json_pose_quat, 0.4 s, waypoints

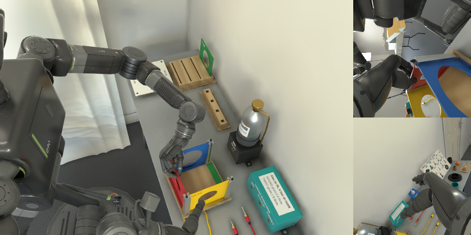R 500 -285 470, 67 57 -48, 66 -75 1, 96, tips 15 -12 123, 21 106 124, 4 106 125, -13 107 122, -28 104 102. L 416 -8 154, 22 -62 -76, 96 26 6, 1, tips 14 -38 125, 23 -54 125, 5 -52 125, -10 -43 56, -22 -40 53. Base. Camera 399 -489 1130, 2 59 -80, 100 -4 0
{"right": {"position": [0.500, -0.285, 0.470], "rotation": [0.176, -0.804, -0.303, -0.480], "gripper": 0.096, "thumb": [0.015, -0.012, 0.123], "index": [0.021, 0.106, 0.124], "middle": [0.004, 0.106, 0.125], "ring": [-0.013, 0.107, 0.122], "little": [-0.028, 0.104, 0.102]}, "left": {"position": [0.416, -0.008, 0.154], "rotation": [0.294, 0.579, 0.737, -0.187], "gripper": 0.001, "thumb": [0.014, -0.038, 0.125], "index": [0.023, -0.054, 0.125], "middle": [0.005, -0.052, 0.125], "ring": [-0.010, -0.043, 0.056], "little": [-0.022, -0.040, 0.053]}, "base": [0.000, 0.000, 0.000]}

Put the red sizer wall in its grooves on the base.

{"left": {"position": [0.412, 0.003, 0.167], "rotation": [0.293, 0.577, 0.739, -0.186], "gripper": 0.008, "thumb": [0.014, -0.033, 0.125], "index": [0.023, -0.060, 0.125], "middle": [0.005, -0.058, 0.125], "ring": [-0.011, -0.043, 0.056], "little": [-0.022, -0.041, 0.053]}}
